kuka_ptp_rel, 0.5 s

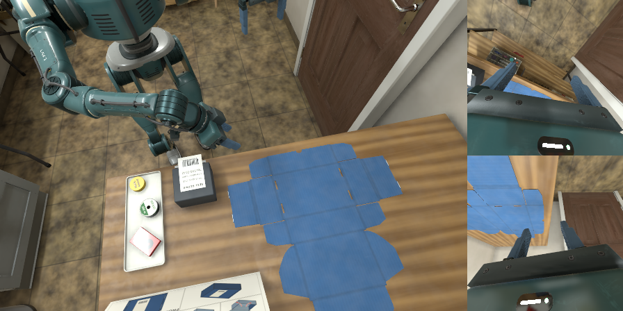R joints 84 2 -75 52 91 -67 -38, 602 106 977, 15 54 -83, -99 12 -11, 60. L joints -15 122 29 110 123 -89 32, 374 342 1100, 0 0 -100, 0 100 0, 110. Torso joints 362. Base. Camera 921 -18 1544, -42 16 -90, 47 88 -6

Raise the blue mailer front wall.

R: PTP_REL {A1 -1.92, A2 -1.17, A3 1.33, A4 -4.60, A5 2.33, A6 -1.42, A7 -1.77}
